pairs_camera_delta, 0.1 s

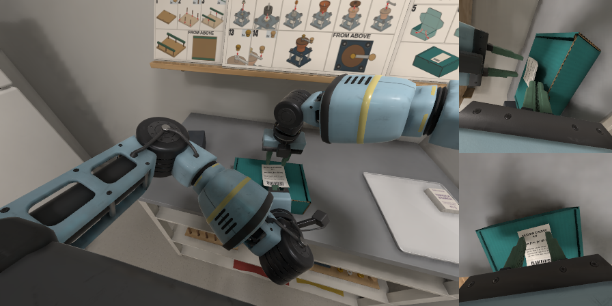R 154 27 541, 2 62 78, 99 10 -11, 40. L 136 111 482, 18 -33 93, 8 94 33, 3. Base. Head 14 44. Camera 515, 0 -72 -69

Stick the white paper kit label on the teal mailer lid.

R: position x=+1 y=+17 z=+16 rotation rx=+0.3 ry=-0.1 rz=+0.0 | L: position x=+1 y=+0 z=-1 rotation rx=-0.1 ry=+0.1 rz=-0.1 grip=+3 | base forward=+0 left=+0 turn_left=+0.0 | head pan=-0.2 tilt=+0.0
